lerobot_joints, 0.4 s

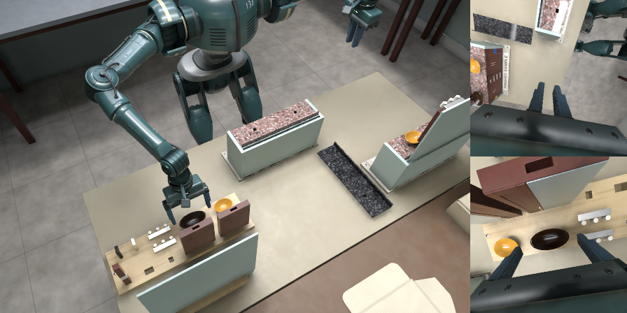R joints 97 56 -118 82 -89 56 -154, 553 -382 82, 24 1 -97, 1 -100 0, 108. L joints 126 58 -96 103 115 -109 -41, 397 282 381, 0 0 -100, -100 0 0, 18. Torso joints 382. Base. Camera 1047 -494 1039, -52 28 -81, 48 88 0
{"right_j1.pos": 97.2, "right_j2.pos": 56.0, "right_j3.pos": -118.4, "right_j4.pos": 81.8, "right_j5.pos": -88.6, "right_j6.pos": 55.6, "right_j7.pos": -154.3, "right_grip.pos": 98, "left_j1.pos": 126.3, "left_j2.pos": 57.8, "left_j3.pos": -96.4, "left_j4.pos": 103.3, "left_j5.pos": 115.0, "left_j6.pos": -109.1, "left_j7.pos": -41.3, "left_grip.pos": 16, "t1.pos": 382.3, "forward.pos": 0.0, "left.pos": 0.0, "turn_left.pos": 0.0}

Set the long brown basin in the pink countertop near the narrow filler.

{"right_j1.pos": 96.4, "right_j2.pos": 55.6, "right_j3.pos": -118.4, "right_j4.pos": 81.1, "right_j5.pos": -88.7, "right_j6.pos": 54.9, "right_j7.pos": -154.3, "right_grip.pos": 98, "left_j1.pos": 126.3, "left_j2.pos": 57.7, "left_j3.pos": -96.4, "left_j4.pos": 103.2, "left_j5.pos": 114.9, "left_j6.pos": -109.1, "left_j7.pos": -41.3, "left_grip.pos": 16, "t1.pos": 382.3, "forward.pos": 0.0, "left.pos": 0.0, "turn_left.pos": 0.0}
